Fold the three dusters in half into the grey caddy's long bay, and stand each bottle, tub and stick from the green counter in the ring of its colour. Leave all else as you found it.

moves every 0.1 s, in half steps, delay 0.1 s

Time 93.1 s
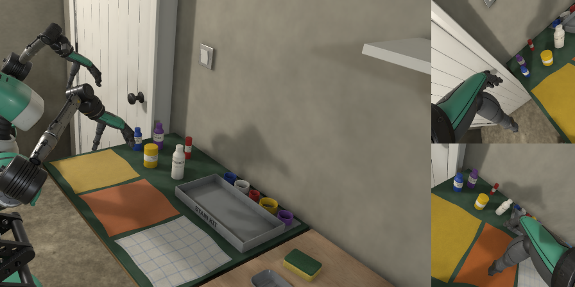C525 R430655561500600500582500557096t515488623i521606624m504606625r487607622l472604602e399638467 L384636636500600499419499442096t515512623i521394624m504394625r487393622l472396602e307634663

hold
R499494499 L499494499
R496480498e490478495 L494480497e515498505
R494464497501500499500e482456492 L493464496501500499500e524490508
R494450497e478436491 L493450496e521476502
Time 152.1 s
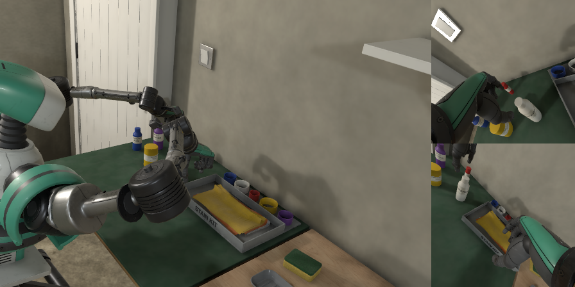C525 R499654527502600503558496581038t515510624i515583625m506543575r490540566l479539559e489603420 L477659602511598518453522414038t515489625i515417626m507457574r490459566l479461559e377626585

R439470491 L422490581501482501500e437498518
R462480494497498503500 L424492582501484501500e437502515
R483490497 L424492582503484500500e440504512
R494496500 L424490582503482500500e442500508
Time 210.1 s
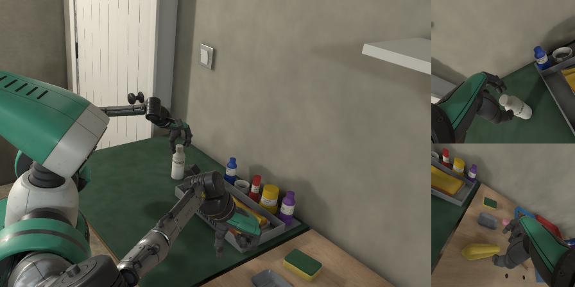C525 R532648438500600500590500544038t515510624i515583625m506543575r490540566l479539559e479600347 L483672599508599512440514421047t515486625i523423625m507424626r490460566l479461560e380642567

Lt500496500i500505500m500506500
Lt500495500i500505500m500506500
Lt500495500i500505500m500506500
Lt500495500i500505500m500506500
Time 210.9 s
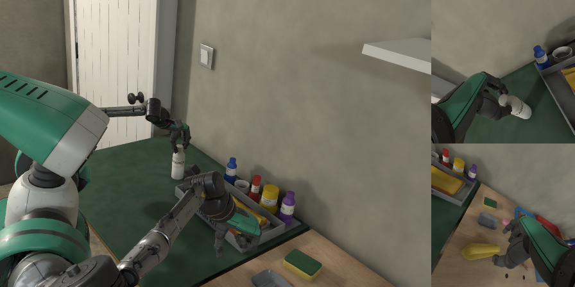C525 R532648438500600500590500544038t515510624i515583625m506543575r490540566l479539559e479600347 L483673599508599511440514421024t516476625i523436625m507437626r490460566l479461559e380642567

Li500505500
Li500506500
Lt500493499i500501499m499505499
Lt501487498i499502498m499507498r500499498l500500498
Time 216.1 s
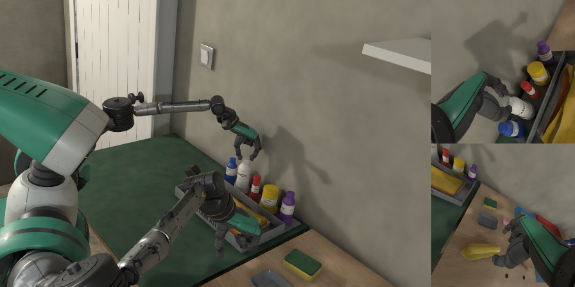C525 R532648438500600500590500544038t515510624i515583625m506543575r490540566l479539559e479599347 L544665585510599504401510488027t516477625i524436625m507435626r490458556l478458551e434631567

L432462457t500513499i500483500m500484499r500501504l501502505
L413474445t500516500i500482500m500483499r500501507l501501504
L409480440t499514500i500484500m500485500
L409482440t500508500r500501504l501501503
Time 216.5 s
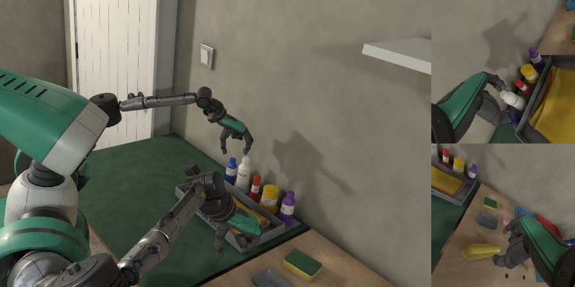C525 R532648438500600500590500544038t515510624i515583625m506543575r490540566l479539559e479599347 L530658576510599504401511488061t515492624i524417626m507416625r490460562l479460555e422631571

L409484440
L409484440r500500502l500501503
L410484439m499500500
L416486445
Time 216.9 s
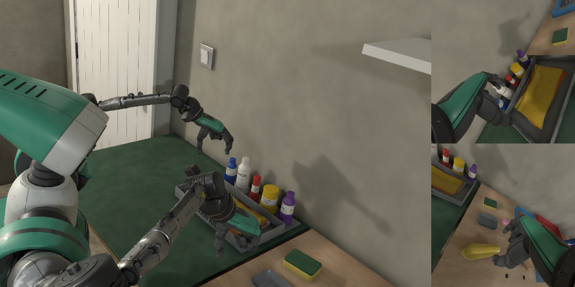C525 R532648438500600500590500544038t515510624i515583625m506543575r490540566l479539559e479599347 L512654564511599504401511488073t515498624i524409626m507409625r491460565l479462558e405634572

L427488451500500503500l500499501
L447490464
L467494476
L485498490
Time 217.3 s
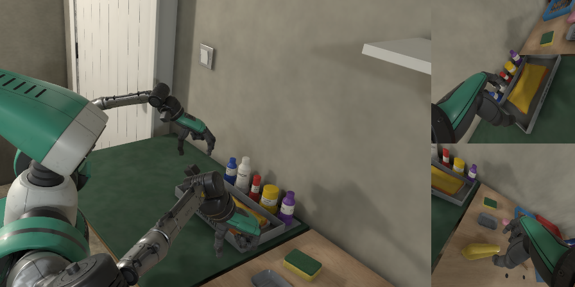C525 R532648438500600500590500544038t515510624i515583625m506543575r490540566l479539559e479599347 L498652555510599505401511488073t515498624i524409626m506409626r490460566l479461559e394636571

L494500497
hold
hold
hold
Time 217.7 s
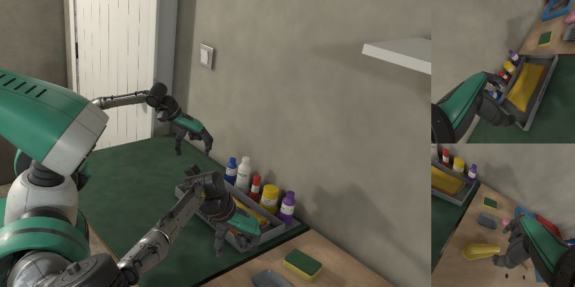C525 R532648438500600500590500544038t515510624i515583625m506543575r490540566l479539559e479599347 L497652554510599504401510488073t515498624i524409626m506409626r490460566l479461560e392636571

hold
hold
hold
hold
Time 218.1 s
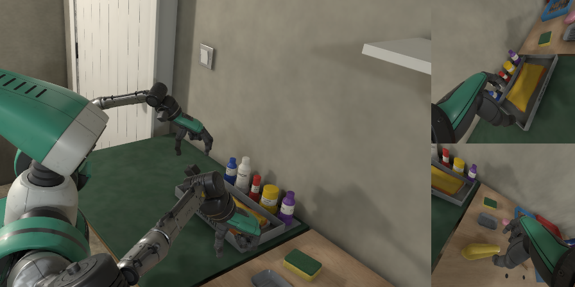C525 R532648438500600500590500544038t515510624i515583625m506543575r490540566l479539559e479599347 L497652554510599504401510488073t515498624i524409626m506409626r490460566l479461560e392636571

done
